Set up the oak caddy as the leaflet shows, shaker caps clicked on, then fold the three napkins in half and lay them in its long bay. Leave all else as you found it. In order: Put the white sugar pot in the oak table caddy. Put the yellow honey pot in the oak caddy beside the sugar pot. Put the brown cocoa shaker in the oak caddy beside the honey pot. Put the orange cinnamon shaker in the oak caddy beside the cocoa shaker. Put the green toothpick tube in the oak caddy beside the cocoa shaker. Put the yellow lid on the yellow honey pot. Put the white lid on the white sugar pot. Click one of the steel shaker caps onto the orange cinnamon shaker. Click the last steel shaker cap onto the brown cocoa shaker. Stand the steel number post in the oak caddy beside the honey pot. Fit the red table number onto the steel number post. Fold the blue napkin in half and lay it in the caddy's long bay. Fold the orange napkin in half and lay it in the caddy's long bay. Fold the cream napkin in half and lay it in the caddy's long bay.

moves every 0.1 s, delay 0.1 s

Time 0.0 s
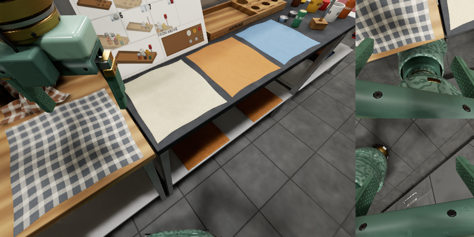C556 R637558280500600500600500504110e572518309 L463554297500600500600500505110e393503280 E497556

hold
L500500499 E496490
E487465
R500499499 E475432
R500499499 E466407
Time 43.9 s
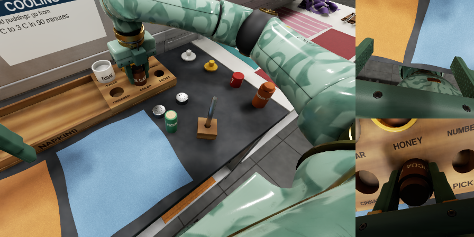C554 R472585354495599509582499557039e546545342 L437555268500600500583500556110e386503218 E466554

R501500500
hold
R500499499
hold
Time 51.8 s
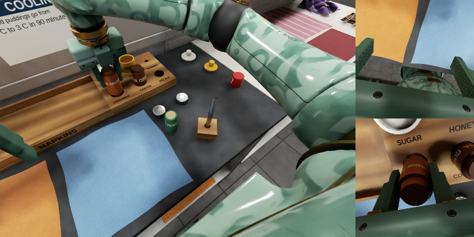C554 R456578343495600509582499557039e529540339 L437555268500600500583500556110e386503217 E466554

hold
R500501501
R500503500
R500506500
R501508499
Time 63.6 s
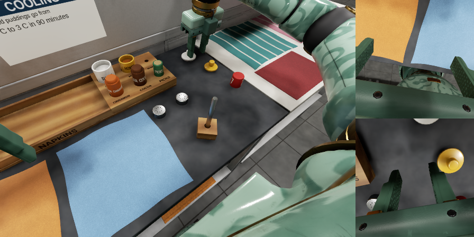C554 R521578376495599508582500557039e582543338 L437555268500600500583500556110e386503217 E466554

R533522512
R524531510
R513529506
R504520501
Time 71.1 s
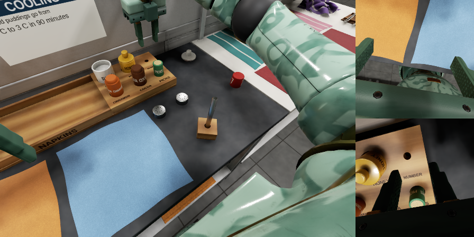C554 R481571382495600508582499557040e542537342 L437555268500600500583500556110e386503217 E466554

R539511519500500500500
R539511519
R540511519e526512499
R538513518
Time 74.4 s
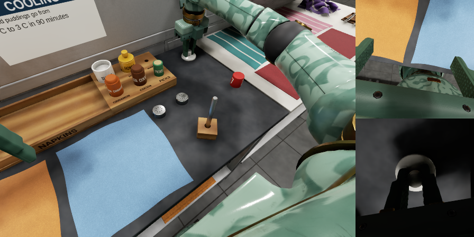C554 R514592398495600509582499557018e565551341 L437555268500600500583500556110e386503217 E466554

R487468493
R479464489
R474463488
R473464487
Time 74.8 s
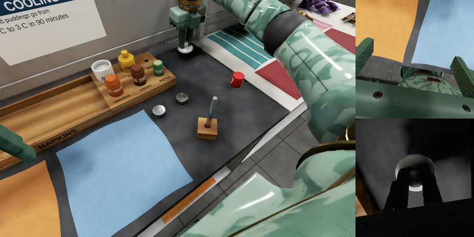C554 R508580396495599509582499557018e562545342 L437555268500600500583500556110e386503217 E466554

R471468485
R469473484
R465482482
R461489480
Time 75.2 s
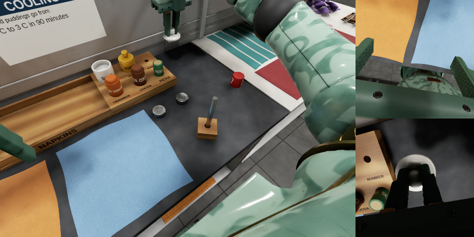C554 R496567390495599509582499557018e553537343 L437555268500600500583500556110e386503217 E466554

R459493479
R458494479
R459496477
R460498476
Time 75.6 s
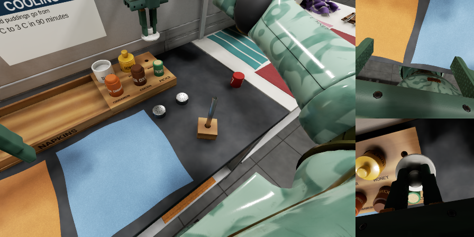C554 R479564382495599509582499557018e540533342 L437555268500600500583500556110e386503217 E466554

R461499475
R462500475
R462500475
R462502474
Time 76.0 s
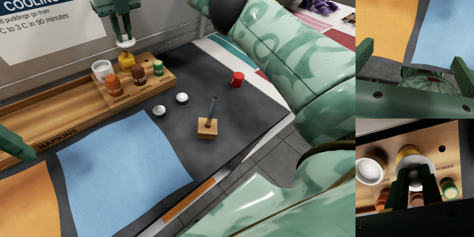C554 R462563372495599509582499557018e527531338 L437555268500600500583500556110e386503217 E466554

R465508476500500500500
R470514479
R481517487
R491515494
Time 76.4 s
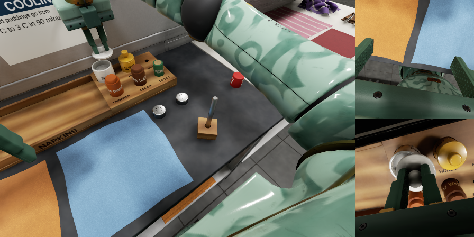C554 R445568361495599509582499557018e513532331 L437555268500600500583500556110e386503217 E466554

R498509498
hold
hold
hold
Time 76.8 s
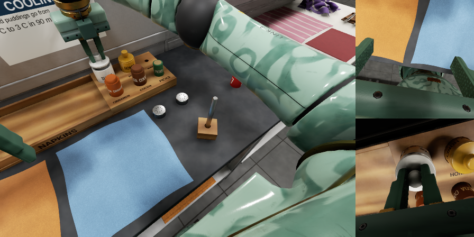C554 R444571361495599509582499557018e513534331 L437555268500600500583500556110e386503217 E466554

R501502499
R501504499e500507500
R500505499
R500505499
R501505499
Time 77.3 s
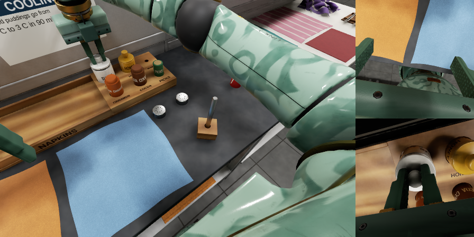C554 R444573361495599509582499557018e513536331 L437555268500600500583500556110e386503217 E466554

R501504500
hold
hold
hold
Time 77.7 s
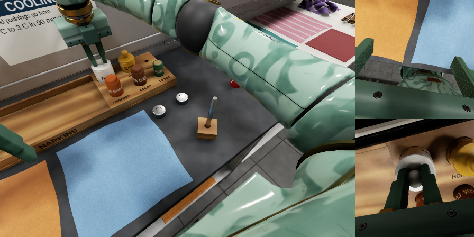C554 R444574361495599509582499557018e513537332 L437555268500600500583500556110e386503218 E466554

R500501500500500500519
R500500500
hold
R501499500
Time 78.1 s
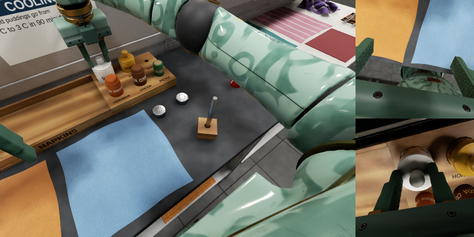C554 R444574361495599509582499557037e513536331 L437555268500600500583500556110e386503217 E466554

hold
hold
hold
R501489499
R503480497500500500504
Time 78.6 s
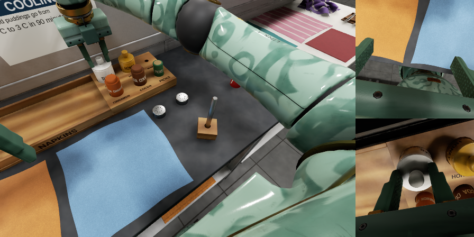C554 R444574361495599509582499557037e513536331 L437555268500600500583500556110e386503217 E466554

R513480489
R525487481500500500504
R534493476
R537496473499500500504
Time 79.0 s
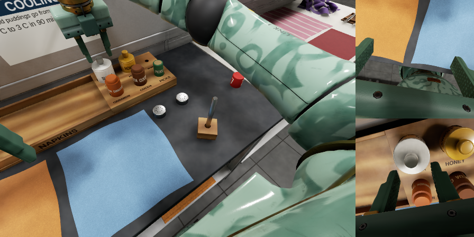C554 R449567356495599510582499557045e520534335 L437555268500600500583500556110e386503217 E466554

R538498472499500499500
R537500473499500499504
R536508475497500498500
R535517477495500497503
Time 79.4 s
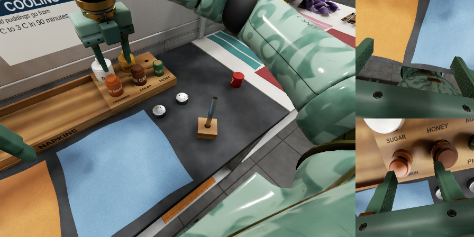C554 R464567345494599510582499557053e537532341 L437555268500600500583500556110e386503217 E466554

R534523478495500496500e527513504
R534525479495500496500
R532527480495501497500
R529530481496501498500
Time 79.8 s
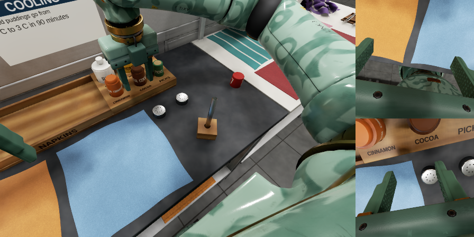C554 R478576336498600504582499557056e549537343 L437555268500600500583500556110e386503217 E466554

R522534484498500498500
R516536488
R509530493e508524498
R503521497
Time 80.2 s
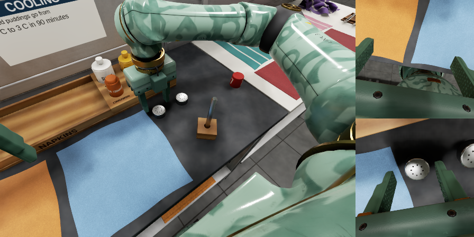C554 R488590329500600501582499557056e558545343 L437555268500600500583500556110e386503218 E466554

R500510500
R500502500
hold
hold
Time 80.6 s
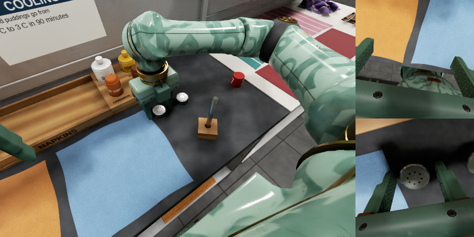C554 R489595328501600500582499557056e559549342 L437554268500600500583500556110e386503217 E466554

R500501500500500500460
R500502500500500500460
R500501499500500500460
R500501499500500500490
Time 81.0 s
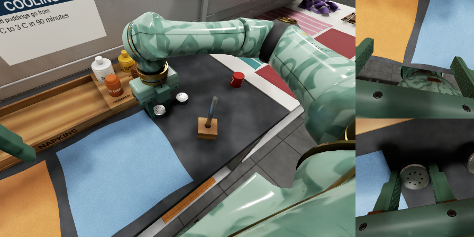C554 R489596328501600500582499557038e559550342 L437555268500600500583500556110e386503217 E466554

R500501499500500500490
R500501499500500500490
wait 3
R500490499
R498479500
R492469502
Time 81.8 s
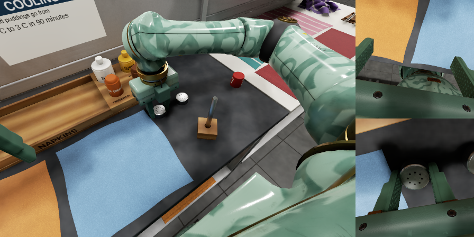C554 R489594328501600500582499557038e558549342 L437555268500600500583500556110e386503217 E466554

R486464504
R482462506
R480464507
R476469508e477482498
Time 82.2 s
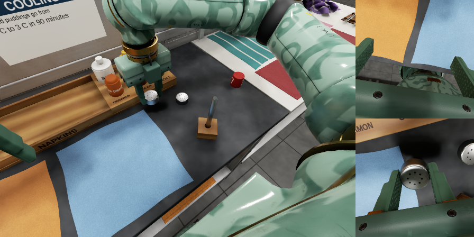C554 R483580330501600500582499557038e553538343 L437555268500600500583500556110e386503217 E466554

R472476510
R467484512
R463489514
R463495516501500501500
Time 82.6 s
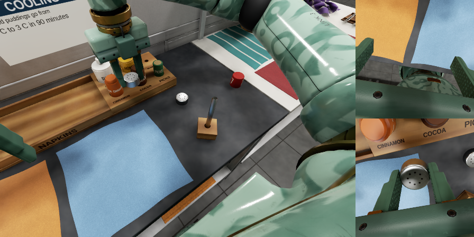C554 R471569335501600500582499557038e541531342 L437555268500600500583500556110e386503217 E466554

R466501517
R476506513
R487508508
R495506503
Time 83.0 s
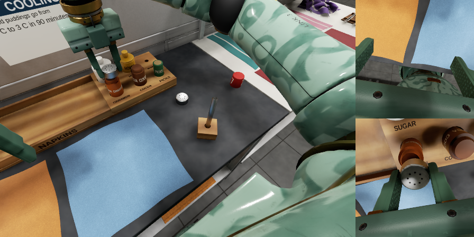C554 R458569342501600500582499557038e527531338 L437555268500600500583500556110e386503217 E466554

hold
hold
hold
R501504500e500507500
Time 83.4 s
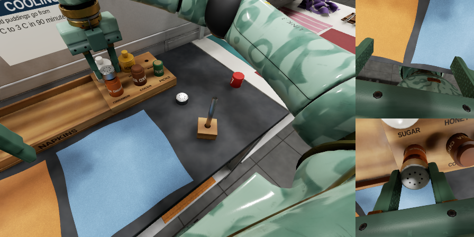C554 R456570342501600501582499557038e526532338 L437555268500600500583500556110e386503217 E466554

R501507499
R500509499
R500509500
R501508499
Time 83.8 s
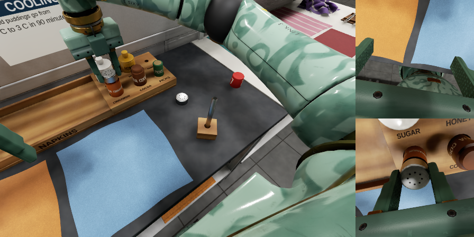C554 R456574343501600501582499557038e526535338 L437555268500600500583500556110e386503218 E466554

R501506499
hold
hold
hold
R501506500
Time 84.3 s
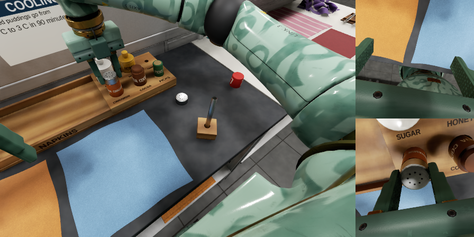C554 R456575343500600501582499557038e526536338 L437555268500600500583500556110e386503218 E466554

R501507500
R501508500
R501509500
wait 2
R501511500
R501512500
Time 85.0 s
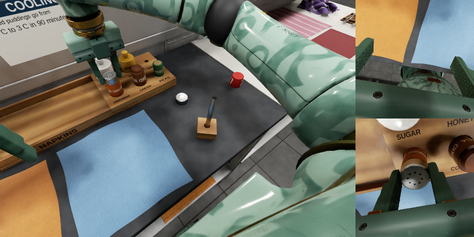C554 R456575343500600501582499557038e526537339 L437555268500600500583500556110e386503218 E466554

R501512500
R501513499
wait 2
R501510499
R501507499
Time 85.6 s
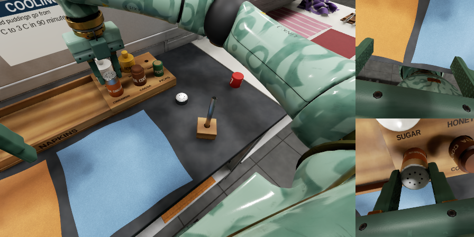C554 R456575343500600501582499557038e526537339 L437555268500600500583500556110e386503218 E466554

R501504499
R501500499
R501497499
R501494499
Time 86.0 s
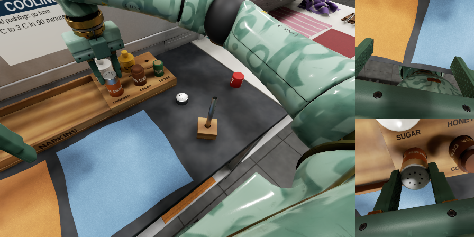C554 R456575342500600501582499557038e527536338 L437555268500600500583500556110e386503217 E466554

R501494500
hold
R500499500
hold
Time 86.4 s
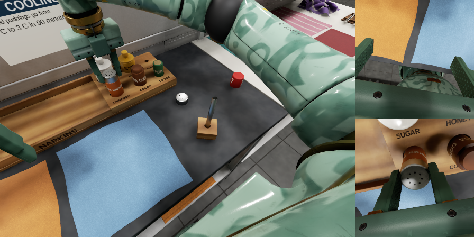C554 R456574343501600501582499557038e526535338 L437555268500600500583500556110e386503217 E466554

hold
R500501499
R500503499
R500504499
R500503500
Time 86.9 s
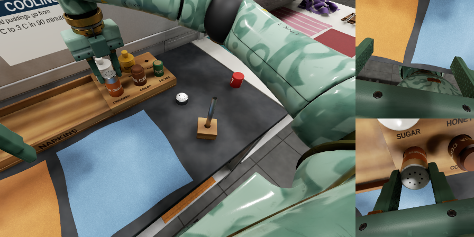C554 R456575342501600501582499557038e526536338 L437555268500600500583500556110e386503217 E466554

R501501500
hold
hold
R500500499500500500515
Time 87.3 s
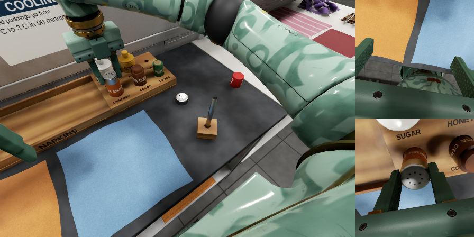C554 R456575343500600501582499557038e526536338 L437555268500600500583500556110e386503218 E466554

R500499499
hold
hold
hold
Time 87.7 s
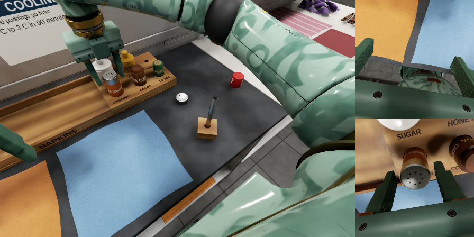C554 R456575342500600501582499557053e526536338 L437555268500600500583500556110e386503217 E466554

R502489500
R505479499
R518480495
R533487490500500500503e531493510
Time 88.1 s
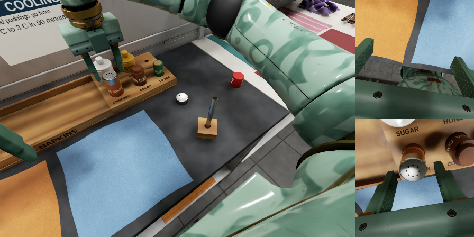C554 R460569342500600501582499557053e530531339 L437555268500600500583500556110e386503218 E466554

R543495490500501500500e540499511
R545501492500504500500
R545509496499509499500
R545516500499514499500
